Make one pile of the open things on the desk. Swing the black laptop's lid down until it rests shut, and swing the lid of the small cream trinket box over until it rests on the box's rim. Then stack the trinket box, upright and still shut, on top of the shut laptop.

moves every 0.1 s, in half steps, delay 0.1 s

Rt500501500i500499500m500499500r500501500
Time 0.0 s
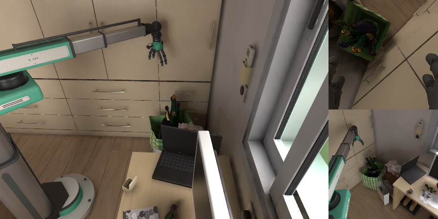C537 R485674628500600500435500576126t518426647i518574647m482574647r482426647e465613614

R503500489498506499500t500509500i500491500m500491500r500509500
R507500471495514497500t500512500i500488500m500488500r500512500
R511500452493522496500t500511500i500489500m500489500r500511500
R515498438490530492500t500507499i500490499m500490499r500510499
R518498432489534490500t500505500i500489500m500489500r500511500
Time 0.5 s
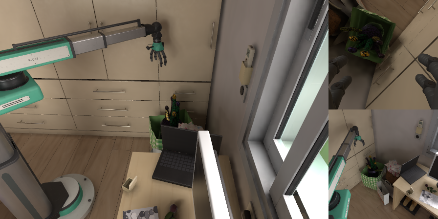C537 R487674620502600495445505583105t518439647i518560647m482560647r482440647e465613610

R517498430489534490500t500505500i500489500m500489500r500511500
R517496430489532490500t500506500i500488500m500488500r500512500
R517496430489532490500t500508500i500489500m500489500r500511500
R517496428491534488500t500508500i500489500m500489500r500511500
R517494430491534488500t500509500i500488500m500488500r500512500
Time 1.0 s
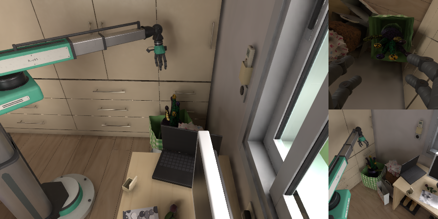C537 R492673600509598484475518595077t518450647i518543647m482543647r482457647e466613598

R517494430490532486500t500509500i500488500m500488500r500512500
R519494429492532485500t500509500i500488500m500488500r500512500
R518492432492532485500t500511500i500488500m500488500r500512500
R518490432492532485500t500512500i500488500m500488500r500512500
R517490430494532483500t500512500i500494500m500494500r500506500
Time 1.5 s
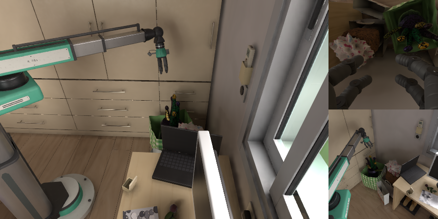C537 R498671580515595473509526596044t518465647i518525647m482525647r482475647e466613586

R515488430494532483500t500512500i500495500m500495500r500505500
R515488430494530483500t500502499i500497499m500497499r500503499
R517490430493530481500t500509497i500484494m500484494r500516494
R517488430493530479500t500505500i500499500m500499500r500501500
R519486429495530479500t500503501
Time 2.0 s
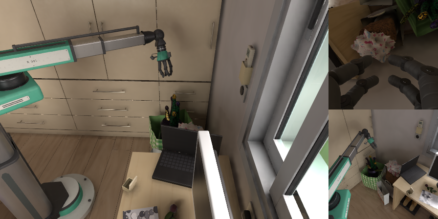C537 R503668560521590462542527587016t518480645i518512644m482512644r482488644e467613574

R517486430495530481500t500499501i500504502m500504502r500496502
R517486430495530481500t500501501i500503501m500503501r500497501
R518484432497528478500t500501500
R517484430496528476500
R517484428496528476500
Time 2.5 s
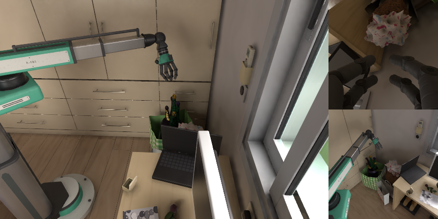C537 R508664540527584452569518570020t518481647i518518647m482518647r482482647e468613562

R517484430496528476500
R517482430498526476500
R518480432497526474500
R517480430497526474500
R517480430499524473500
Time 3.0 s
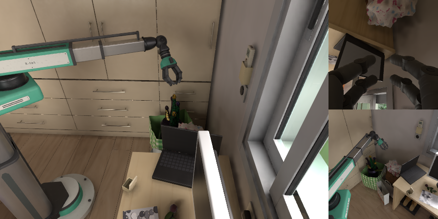C537 R513659520532576443587501549020t518481646i518518647m482518647r482482647e470613550

R517480430499524473500
R517478430499524473500
R518478432499524471500
R517478430499522471500
R517478430499522471500
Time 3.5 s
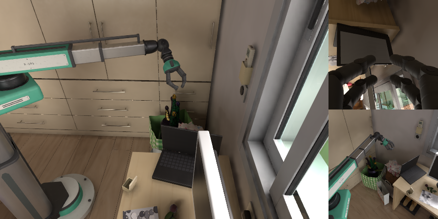C537 R518653501536567435593476527020t518481646i518518647m482518647r482482647e472612536

R517478428498522469500
R517478430500520469500
R517476430500518469500
R517474430500518469500
R517474430500518469500
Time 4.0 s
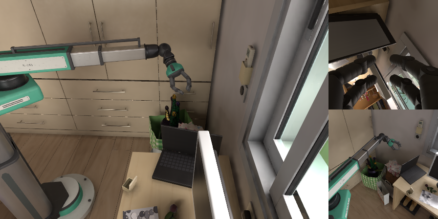C537 R523647480540556427586450510020t518481646i518518647m482518647r482482647e474613523

R517476430502518468500
R517476430502518468500
R516476440501514473500
R511482454501510479500
R508488473500506485500
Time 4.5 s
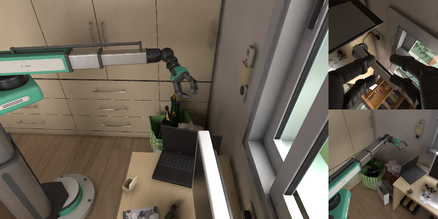C537 R528641462543545422569428496020t518481646i518518647m482518647r482482647e477613509

R503494489
hold
hold
hold
R500506500
R500518500e500516500
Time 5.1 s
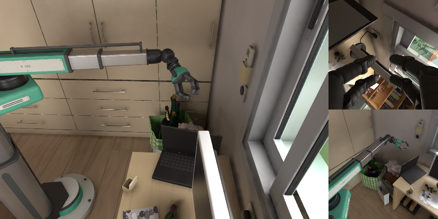C537 R529640460543544421566425495020t518481646i518518647m482518647r482482647e477613507

R500530500e500528500
R500540500e500538500
R500548500e500542498
R500556500e501544498
R500556500e501542498
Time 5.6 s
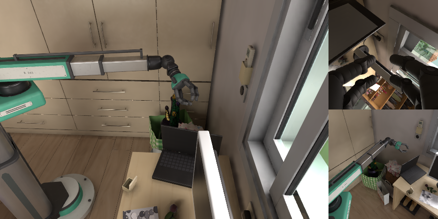C537 R529650460543544421566425494020t518481646i518518647m482518647r482482647e477621506

R500552500e500542498
R500548500e500542500
R500550500e500542500
R500550500e500542500
R500548500e500542500
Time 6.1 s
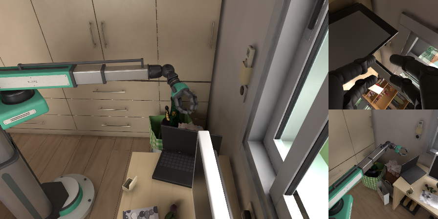C537 R529663460543545422567426493020t518481646i518518647m482518647r482482647e477634506

R500550500e500542500
R500550500e500542500
R500550500e500542500
R500550500e500542500
R500548500e500542500
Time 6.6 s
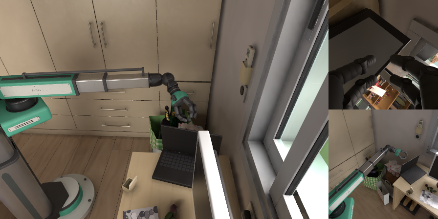C537 R529676460543545422567426493020t518481646i518518647m482518647r482482647e478646506

R500546500e498542500
R500542500e499542502
R500534500e497540503
R500522500e499524502
hold
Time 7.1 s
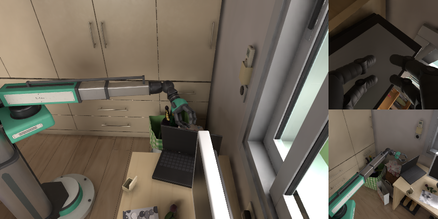C537 R529686460543544421566425495020t518481646i518518647m482518647r482482647e477659506

hold
hold
hold
R493500481
R487500458
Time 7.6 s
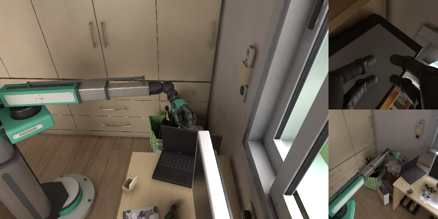C537 R529686459543544421566425495020t518481646i518518647m482518647r482482647e477660507

R483500440
R478500431
R475500420
R473500410
R472504406502500501500
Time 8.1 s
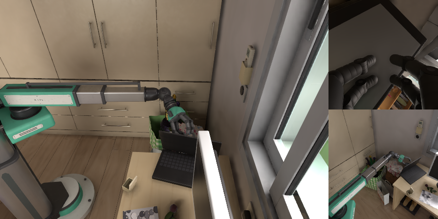C537 R523686440543544421566425495020t518481646i518518647m482518647r482483646e472660492

R473512408505500503500
R474528416514500507500r500498500
R478544421522500513500
R480554431529500515500
R483558440533500516500r500498501
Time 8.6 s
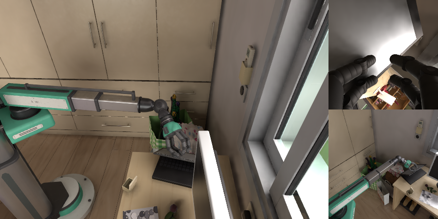C537 R516694417540556428571431485020t518481646i518518647m482518647r482482646e467660468

R488558453534500518500r500498501
R493554463534500518500r500499501
R495550470534500518500r500501500
R494544477534500518500
R496536484529500515500
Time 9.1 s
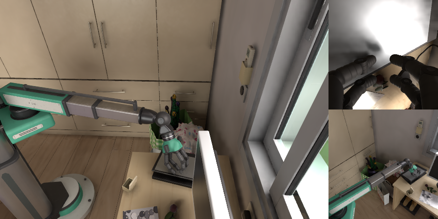C537 R513710406528582449581452467020t518482646i518518647m482518647r482481647e471660446

R499524490521500511500t500499501
R499514496512500507500
hold
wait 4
R502500500
R502502500
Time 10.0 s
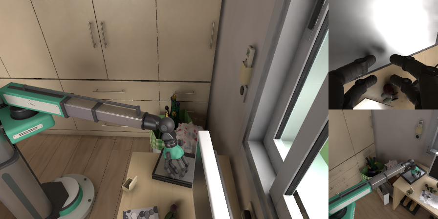C537 R513715405522589461584463461020t518482647i518518647m482518647r482482647e476660437

R500504500
R500506500
R500508500
R500508500
R500508500t500500499
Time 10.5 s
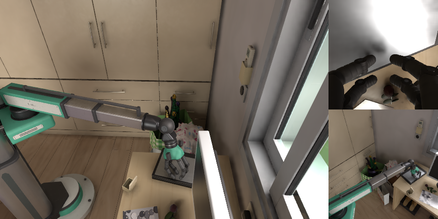C537 R513716405522589461584463461020t518482647i518518647m482518647r482482647e476661437

R500508500
R500510500
R502498500t500498501e500496500
Rt500496503
Rt500496503
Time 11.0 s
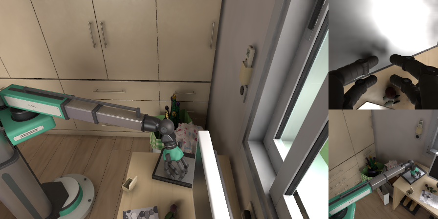C537 R513717405522590461584463461017t518485645i518518647m482518647r482482647e476662437

Rt500497502
hold
R500496500t501496501
R500482500e500482500
R500466500t500496501e500466500
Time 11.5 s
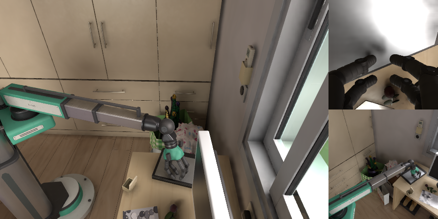C537 R513716405522590461584463461021t519481647i518518647m482518647r482482647e476661437

R500454500t500501500e499458502
R500452500t500502499e499456502
R500460500t500502499e500458498
R500474500e501474498
hold
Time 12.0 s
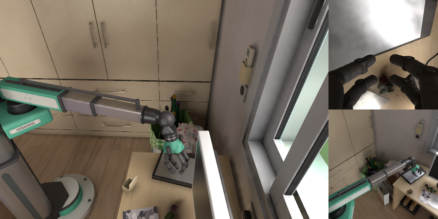C537 R513705405522589461584463461021t519481647i518518647m482518647r482482647e476651437

hold
hold
hold
R476494504498498490500t500497500i500503500m500503500r500497500
R448486507495498481500t500489500i500512500m500512500r500489500
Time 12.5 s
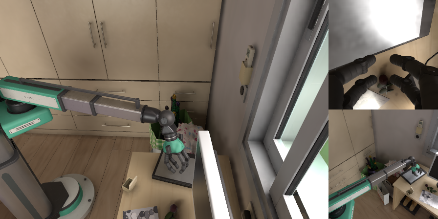C537 R513704405523589461584462461021t519481647i518518647m482518647r482482647e476649437

R418476509493496473500t500481500i500519500m500519500r500481500
R403474506494494468500t500476500i500525500m500525500r500475500
R391474501497496472500t500475500i500527500m500527500r500473500
R391478493500496475500t500482499i500520499m500520499r500480499
R393486484505494480500
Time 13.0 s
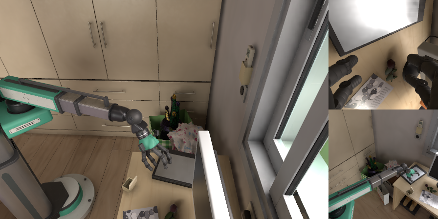C537 R488698406546579459573440466083t519450647i518549647m482549647r482451648e441649441

R391494478507494488500
R394500471511494493500t500499500i500502500m500502500r500498500
R401502469511494495500
R419504473510496498500
R444504481506498500500
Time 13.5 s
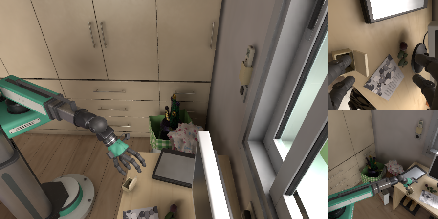C537 R460697399556577468568436465096t519444646i518556646m482556646r482444647e406649432

R470504489504498501500
hold
hold
hold
hold
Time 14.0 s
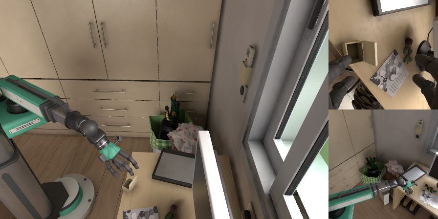C537 R454697397556578471569437464096t519444646i518556646m482556646r482444647e399649429

R500508500e500508502
R500522500e500524502
R500540500e502536500
R500552500e504542499
R500554500e506544499
R500554500e504544499
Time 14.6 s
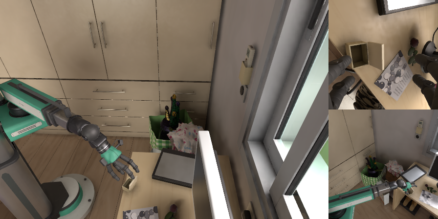C537 R454705397555578471569438464096t519444646i518556646m482556646r482444647e399657429

R500550500e502542500
R500544500e499542502
R500532500e493538504
Re497518503
R500502500
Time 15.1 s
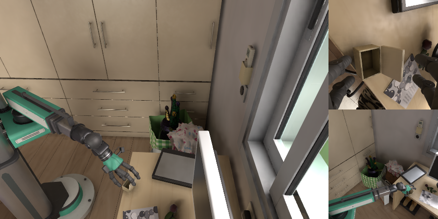C537 R454717397556578471569437464096t519444646i518556646m482556646r482444647e399669429

hold
hold
Rt500502500i500499500m500499500r500501500
R504504501500502502500t500511500i500490500m500490500r500509500
R508510500501502506500t500513500i500488500m500488500r500512500
R506512500504500507500t500509500i500488500m500488500r500512500
